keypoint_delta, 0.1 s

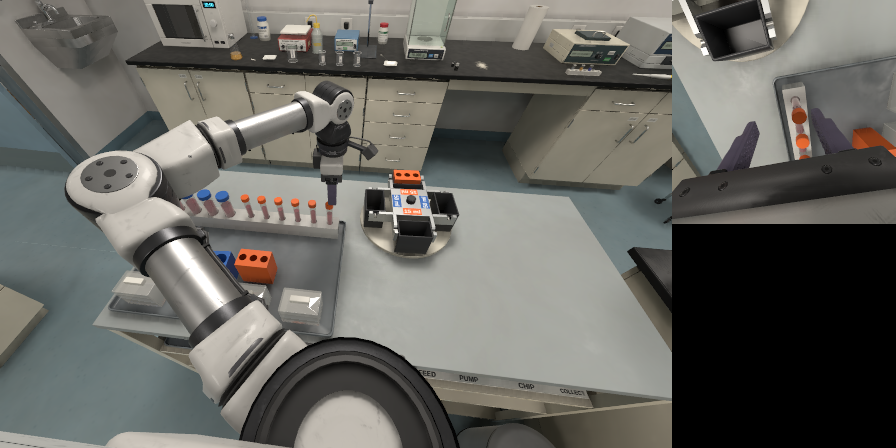R -7 453 494, 0 100 1, -6 1 -100, 68. Base. Head 6 50. Camera 611, 0 77 64, 100 0 0

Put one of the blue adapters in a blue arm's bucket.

R452501474500501498500499498 B500500500
